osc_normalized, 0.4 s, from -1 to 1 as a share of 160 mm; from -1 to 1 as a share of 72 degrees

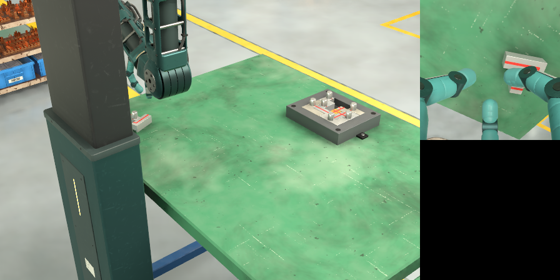R 173 254 90, 1 0 -100, -100 -3 -1, 35, tips 0 -26 153, 23 13 153, -22 13 152. Base. Camera -535 -999 806, 50 69 -53, 80 -60 -2

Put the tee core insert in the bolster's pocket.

[-0.268, -0.044, -0.081, -0.001, -0.002, 0.030, 0.52, 0.000, 0.000, 0.000, 0.000, 0.000, 0.000, 0.000, 0.000, 0.000, 0.000, 0.000, 0.000]
